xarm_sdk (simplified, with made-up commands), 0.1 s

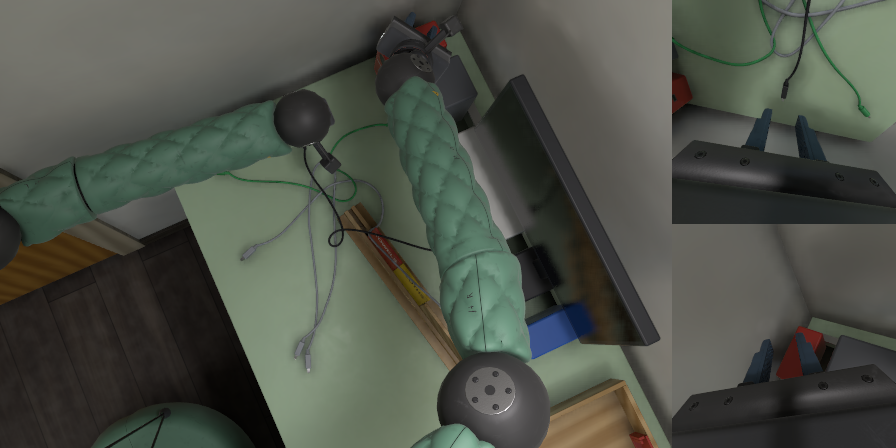R 1136 -117 1011, 75 11 -65, -5 -97 -23, 33. L 913 14 899, 17 16 -97, -76 65 -2, 34. Base. Camera 597 -188 2133, 15 5 -99, 42 -91 2
right.set_servo_cartesian([1135.6, -116.8, 1010.9, -160.9, -46.4, -17.0])
right.set_gripper_position(253)
left.set_servo_cartesian([912.7, 14.4, 899.4, -178.6, 13.5, -130.3])
left.set_gripper_position(263)
base.move(0.0, 0.0, 0.0)

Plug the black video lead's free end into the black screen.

right.set_servo_cartesian([1155.8, -117.8, 993.0, -158.2, -46.9, -14.9])
left.set_servo_cartesian([921.2, 16.1, 875.9, -179.9, 13.7, -128.9])
base.move(0.1, 0.0, 0.0)
